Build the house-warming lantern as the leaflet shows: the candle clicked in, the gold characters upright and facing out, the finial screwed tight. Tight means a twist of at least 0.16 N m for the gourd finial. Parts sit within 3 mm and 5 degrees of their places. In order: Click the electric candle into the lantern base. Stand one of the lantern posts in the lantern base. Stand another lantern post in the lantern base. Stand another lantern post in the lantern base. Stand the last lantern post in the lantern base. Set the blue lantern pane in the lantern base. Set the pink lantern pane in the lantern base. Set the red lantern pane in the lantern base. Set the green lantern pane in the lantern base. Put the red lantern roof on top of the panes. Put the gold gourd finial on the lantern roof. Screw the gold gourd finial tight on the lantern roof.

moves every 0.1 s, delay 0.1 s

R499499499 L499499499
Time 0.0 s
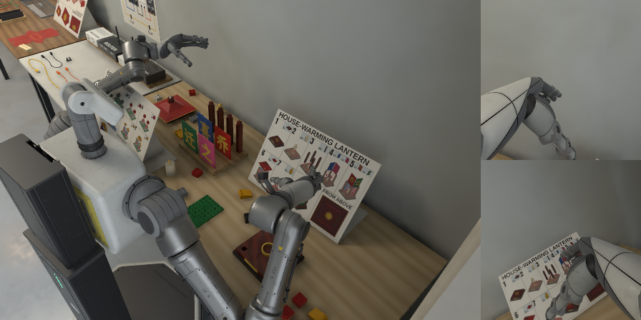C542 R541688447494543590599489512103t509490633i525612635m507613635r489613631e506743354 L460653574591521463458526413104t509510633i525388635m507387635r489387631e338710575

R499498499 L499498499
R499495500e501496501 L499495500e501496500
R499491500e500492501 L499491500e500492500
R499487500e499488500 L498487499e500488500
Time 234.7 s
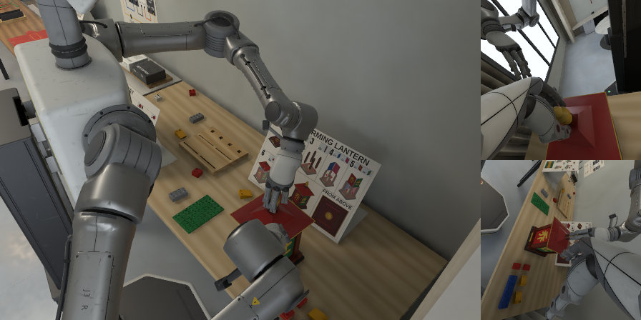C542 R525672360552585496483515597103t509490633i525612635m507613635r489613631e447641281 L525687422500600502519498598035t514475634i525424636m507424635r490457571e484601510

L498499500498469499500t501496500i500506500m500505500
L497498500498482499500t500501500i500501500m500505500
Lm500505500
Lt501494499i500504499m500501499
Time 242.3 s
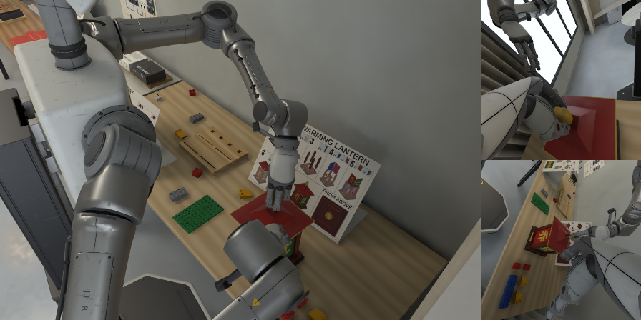C542 R525672360552585496483515597103t509490633i525612635m507613635r489613631e448641281 L525687422500600500515500599025t515472634i526430636m507430635r490456564e484603511

Lt504464486i497520493m499515493
Lt504465486r499499498
L499499501500501499500t504465486
L499499501500514499500t504465486r500498499
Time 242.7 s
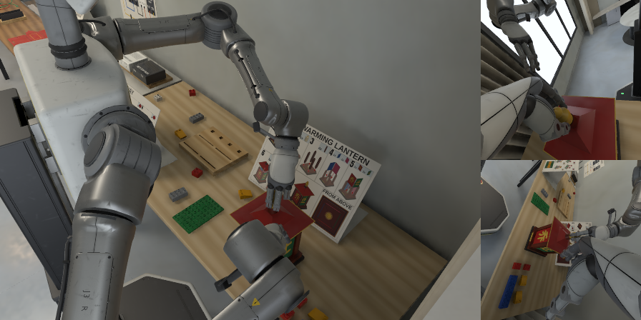C542 R525672360552585496483515597103t509490633i525612635m507613635r489613631e448641281 L525687422500600500515500599025t515471634i526429636m507430635r489455561e484603511

L498499500500533500500t504465487e507525478
L498499500500541501500t504462484i497522492m499517492
L499499499500540501500t505459482i496524491m499518491
L499499500500535500500t505459482e509510463
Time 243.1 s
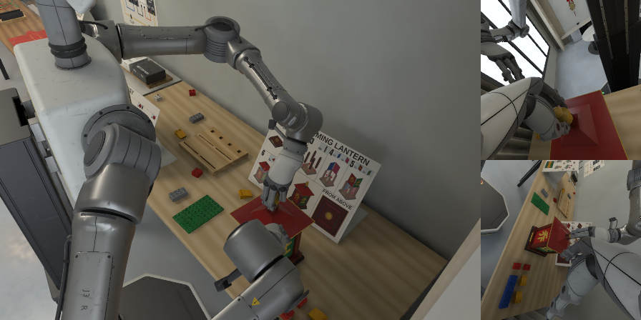C542 R525672360552585496483515597103t509490633i525612635m507613635r489613631e448641281 L525687422500600500561500579025t515471634i527430636m506430635r489453560e487612501

L498499500501530500500t505459482
L498499501501524500500t505459483
L498500500501520500500t505459483
L498500500500513500500t504459482
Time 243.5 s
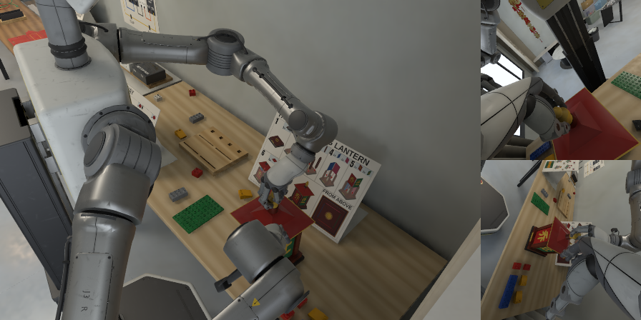C542 R525672360552585496483515597103t509490633i525612635m507613635r489613631e448641281 L525687422500600500584500555025t515471634i525429636m506430635r489453560e489614492

L498499500500506500500t504459482m500518492
Lt504459482
Lt504459482
Lt504459483
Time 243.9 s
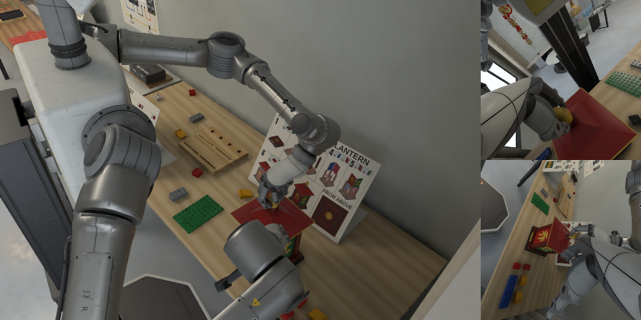C542 R525672360552585496483515597103t509490633i525612635m507613635r489613631e448641281 L525687422500600500588500548025t515471634i525429636m507430635r489453560e489614488

L499500500500504500500t504459483
L499500500500509500500t504459482
L498500500500508500500t504459482
Lt504459482
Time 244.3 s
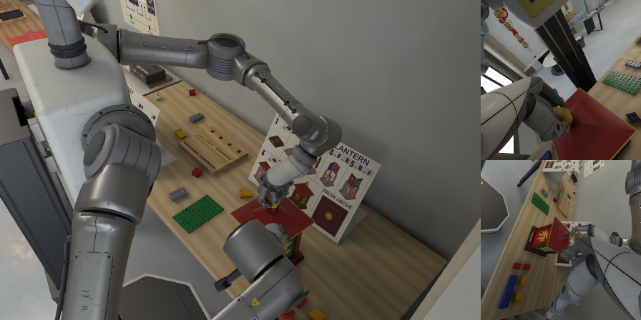C542 R525672360552585496483515597103t509490633i525612635m507613635r489613631e448641281 L525687422500600500591500541025t515471634i525429636m507430635r489453560e489614486

L498499501500502500500t504459483
Lt504459483
Lt504459483
L499500501500504500500t503459483
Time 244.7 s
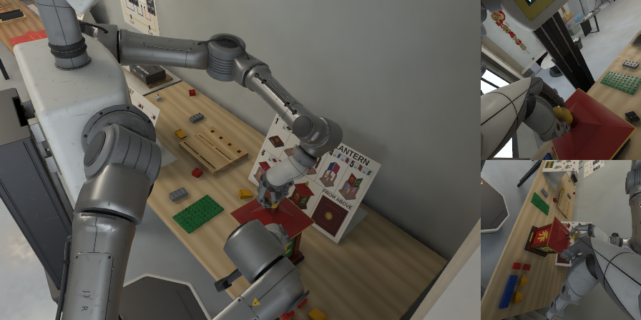C542 R525672360552585496483515597103t509490633i525612635m507613635r489613631e448641281 L525687422500600500592500540025t515471634i525429636m507430635r489453560e489614486

L499500501500509500500t503459483
L499499500500508499500t503460483e502497488
Lt503460483
L498500500500502500500t503460483
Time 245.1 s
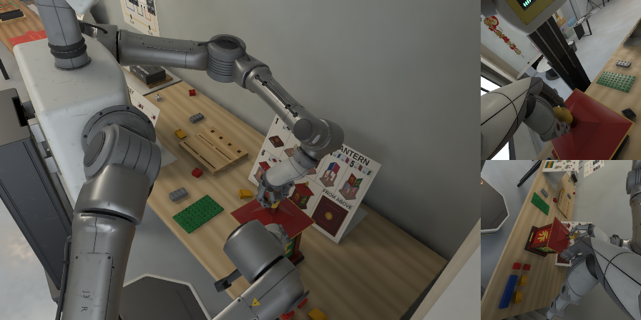C542 R525672360552585496483515597103t509490633i525612635m507613635r489613631e448641281 L525687422500600500595500532025t515471634i525429636m507430635r489453560e490614483

Lt503460483
L498499501t502463486i498522492m499516493
Lt501482495i499510497m500508497
Lt500501500i499500500m501500500
Li499499500m501499500
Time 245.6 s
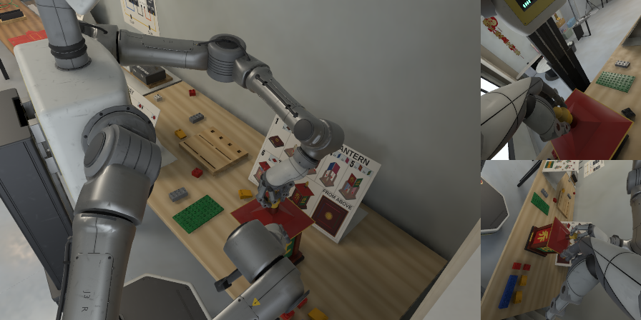C542 R525672360552585496483515597103t509490633i525612635m507613635r489613631e448641281 L525687422500600500595500532026t515471634i526429636m506430635r489453560e490614483

hold
Lt500500499i500499500m500499500
Lt500501500i500499500m500498500
Lt499504500i500495500m500494500r500501502
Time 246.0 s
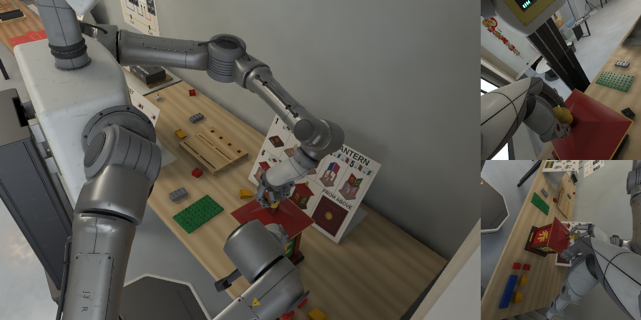C542 R525672360552585496483515597103t509490633i525612635m507613635r489613631e448641281 L525687422500600500595500531030t515474634i525426636m507428635r489453560e490614483

Lt499507500i500491499m500490499r500502505
Lt499505500i500494499m500492500r500503507
Lt500502500m500497500r500502507
Li501501500r500501506
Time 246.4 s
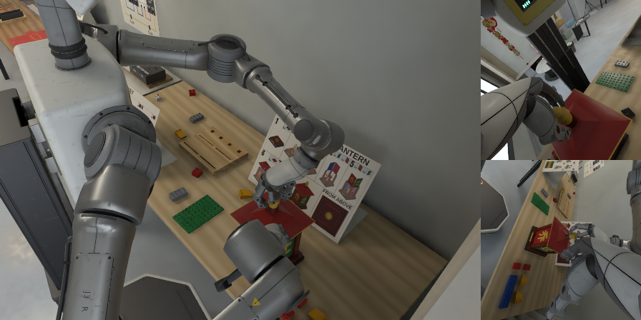C542 R525672360552585496483515597103t509490633i525612635m507613635r489613631e448641281 L525687422500600500595500531044t514479634i525419635m507419635r489456566e490614483

Lt500501500i501500500m500501500
L498492500t499504500i500496500m500496500
L498483500t499506500i500494500m500494500
L498472501
